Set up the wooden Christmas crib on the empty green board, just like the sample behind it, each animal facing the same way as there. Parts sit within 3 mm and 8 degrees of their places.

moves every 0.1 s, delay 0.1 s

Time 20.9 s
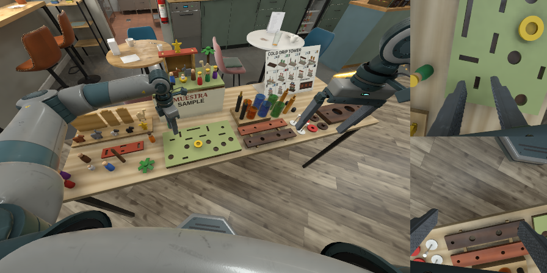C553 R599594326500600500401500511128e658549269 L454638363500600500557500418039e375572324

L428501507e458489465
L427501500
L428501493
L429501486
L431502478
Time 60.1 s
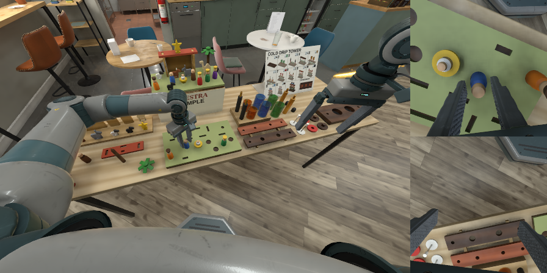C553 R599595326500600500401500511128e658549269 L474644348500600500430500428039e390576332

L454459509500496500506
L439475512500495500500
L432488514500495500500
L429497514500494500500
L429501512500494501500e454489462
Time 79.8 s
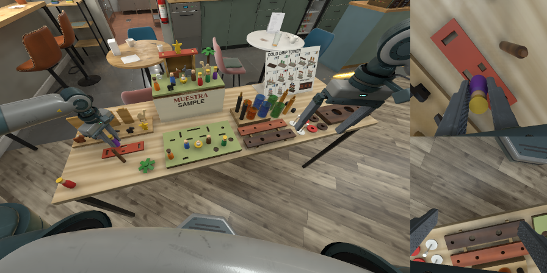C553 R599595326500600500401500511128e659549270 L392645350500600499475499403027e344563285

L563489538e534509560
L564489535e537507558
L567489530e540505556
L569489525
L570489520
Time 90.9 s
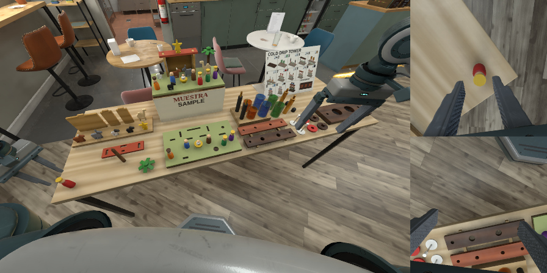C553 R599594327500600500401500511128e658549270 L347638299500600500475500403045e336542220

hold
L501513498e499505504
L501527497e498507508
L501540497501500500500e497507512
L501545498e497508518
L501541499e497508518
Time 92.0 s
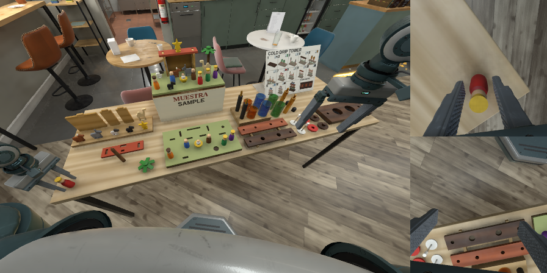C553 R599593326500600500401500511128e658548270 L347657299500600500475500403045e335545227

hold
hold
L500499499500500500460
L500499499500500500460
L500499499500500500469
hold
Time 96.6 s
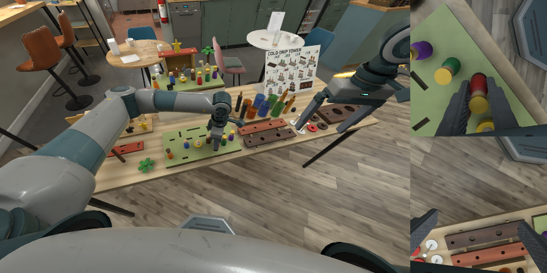C553 R598594326500600500401500511128e658549269 L514649344500600500475500403027e429580344

hold
hold
hold
L499499499
hold
L498499499
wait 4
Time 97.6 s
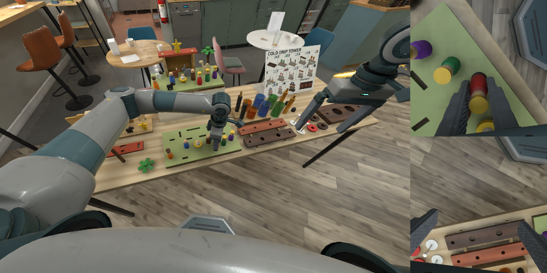C553 R598594326500600500401500511128e658549270 L513649344500600500475500403027e428580344

L499500499
L499503498
L500505498
L500506498
L500506499
L499505499
L499505499500500499500
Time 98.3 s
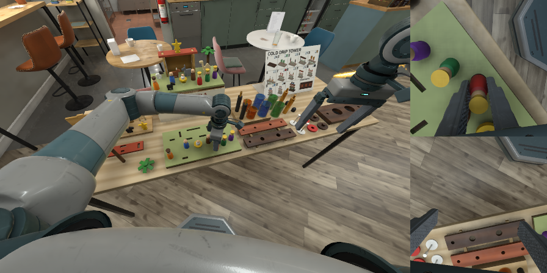C553 R598594326500600500401500511128e658549270 L514652344500600500475500403027e429581343

L499505499
L499505499
L499505499
L499505499
hold
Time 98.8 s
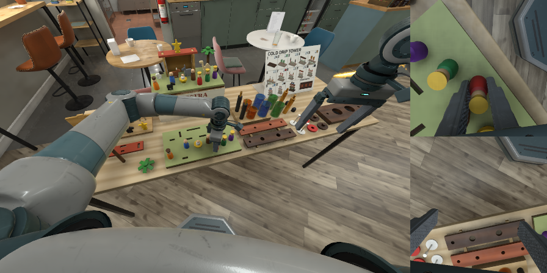C553 R598594326500600500401500511128e658549270 L514654344501600500475500403027e428583343

hold
hold
L499501499500500500515
L499501499500500500512
hold
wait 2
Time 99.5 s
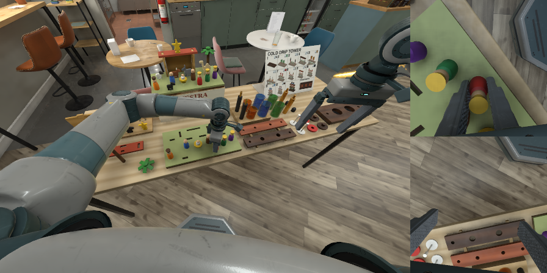C553 R599594326500600500401500511128e658549270 L514655344500600500475500403039e428583343

hold
L499490499
L499477499
L497459500
L493444500
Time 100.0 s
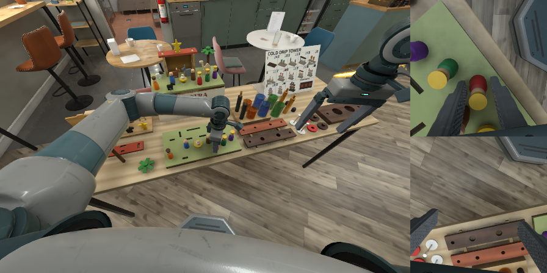C553 R598594326500600500401500511128e658549269 L513650344501600500475500403039e428580343

L481440501500498500500
L463447502500496500500
L445463503500495500488
L432479504499495501500
L426491504499494501500
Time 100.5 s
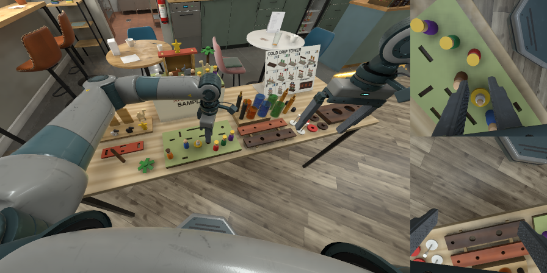C553 R598594326500600500401500511128e658549270 L498631345501600501480501402027e413569343

L425498504499494501500
L425501504500494500500e431495471
L425502504500494500500
L424502504500494500500
L423502505500494501500
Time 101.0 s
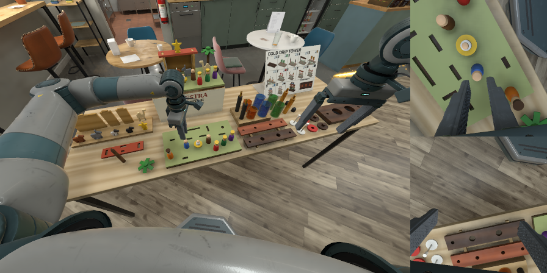C553 R599594326500600500401500511128e658549269 L469631347501600500488501401027e385567331

L424503505500494501500
L424503505500494501500
L424503504500494500500
L424502504500494500500e452490451
L424502504500494501500
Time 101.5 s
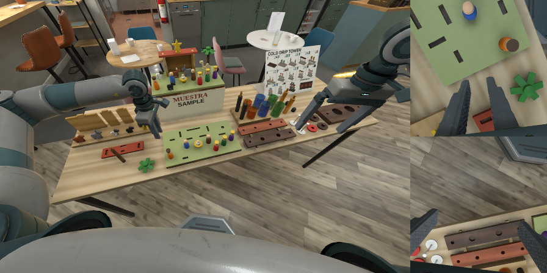C553 R599594326500600500401500511128e658549269 L438633350501600500496500400027e361565312

L424502505500494501500
L425502505500495501500
L425502505500495500500
L425502505500494500500
L424502504500494501500
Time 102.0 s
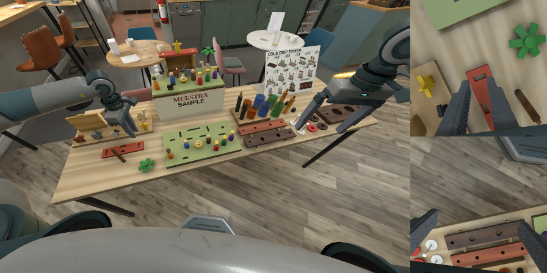C553 R599595326500600500401500511128e658549270 L408634352501600500504500400027e347561292

L424502504500494501500
L424502504500494501500
L425502505500494501500
L425502505501494501500
L425502505501494501500
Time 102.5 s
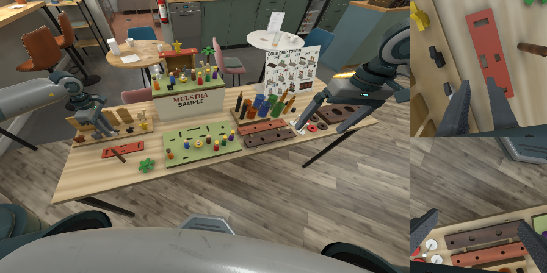C553 R599595326500600500401500511128e659549270 L377635355501600499512499401027e340559278

L424502504501494501500
L425502504500494501500
L425502505500494501500
L427502505501494501500
L430504504501495501500
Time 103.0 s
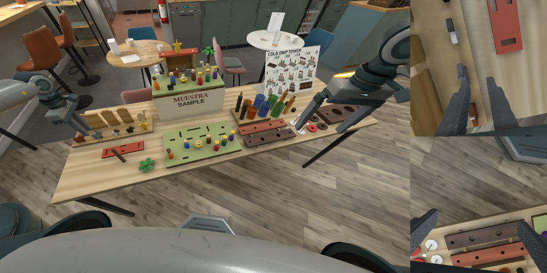C553 R599594326500600500401500511128e659549270 L347637357501600499521499402027e339558273

L440506503501495501500e501500506
L453509502
L469508502
L484505501500499501500
L494502500
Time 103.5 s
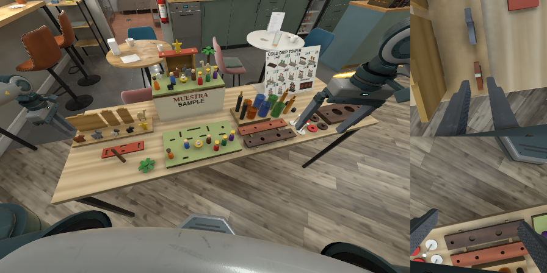C553 R599594326500600500401500511128e659549270 L328640358501600500525500403027e339558275

hold
hold
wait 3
L502498499
L503498500
hold
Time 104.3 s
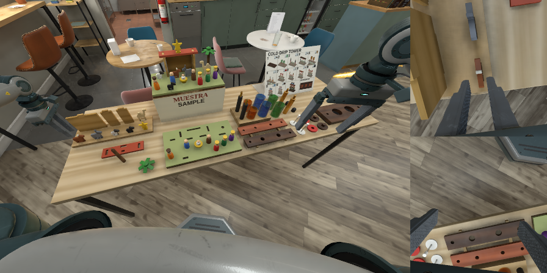C553 R599594326500600500401500511128e659549270 L328640358500600500525500403027e339558275

hold
hold
hold
L501508497
L501519496501499500500
L501529496
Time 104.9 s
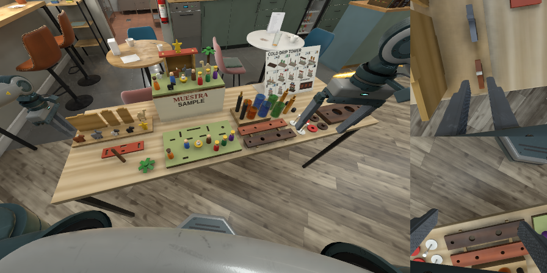C553 R599594326500600500401500511128e659549270 L328641358500600500526500403027e339559275

L500533497
L500530498
L500524499
L501514499
hold
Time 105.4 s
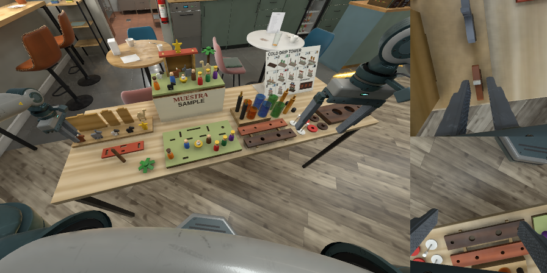C553 R599594326500600500401500511128e659549270 L328653358500600500526500404027e340562276

hold
hold
hold
L500499499500500500473
hold
hold
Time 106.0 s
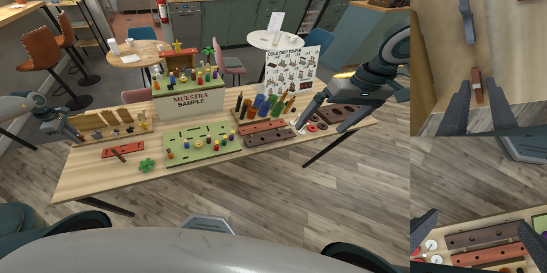C553 R599594326500600500401500511128e659549270 L328654358500600500526500404009e340562276

hold
L501491499
L502478499
L510464498
L525455495
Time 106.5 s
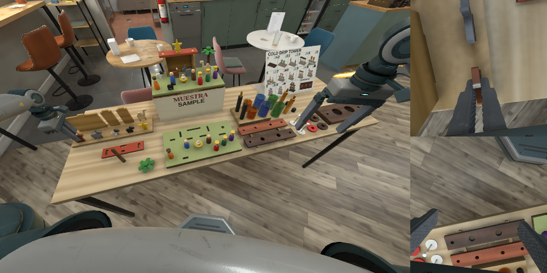C553 R599594326500600500401500511128e659549270 L329649357500600501526500404010e340560275

L542458493
L556469490
L566483489
L571493488
L573499488
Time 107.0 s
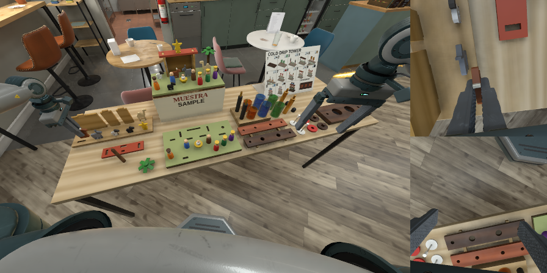C553 R599594326500600500401500511128e659549270 L350638354499600501526501404010e338557271

L573501487
L573502487e504501515
L573503487e507503520
L573502488
L573503489
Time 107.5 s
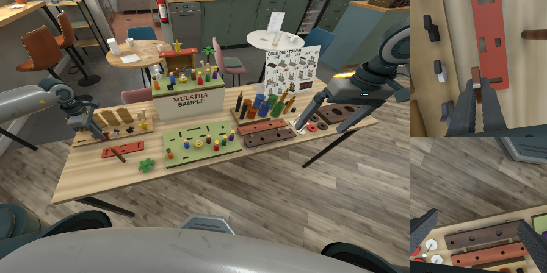C553 R599594326500600500401500511128e658549270 L379639350499600501526501404010e339558276

L573503490
L574502492
L574502494
L573502497
L573503500e532515552
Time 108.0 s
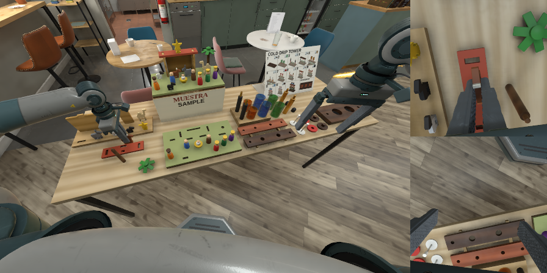C553 R599594326500600500401500511128e658549270 L409641347500600501526501404010e346563290

L573503503e537513555
L573502506
L573502509
L571502512
L571502515500501499500
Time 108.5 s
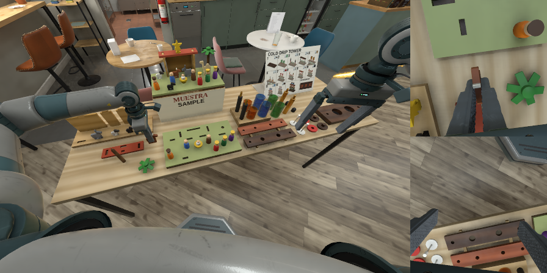C553 R599595326500600500401500511128e658549270 L438642350499600500526500404010e363569312

L570502517
L570502519e561509547
L568504519
L565505518
L555508515
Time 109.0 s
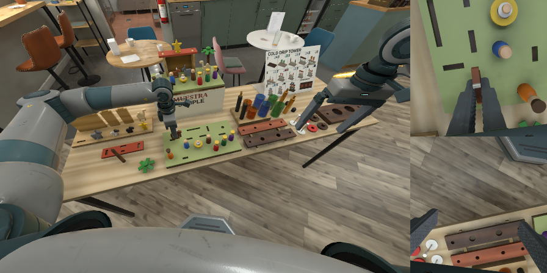C553 R599594326500600500401500511128e658549269 L466644358500600500526500403010e386573330

L541511511
L525511506
L512507503
L504503501
hold
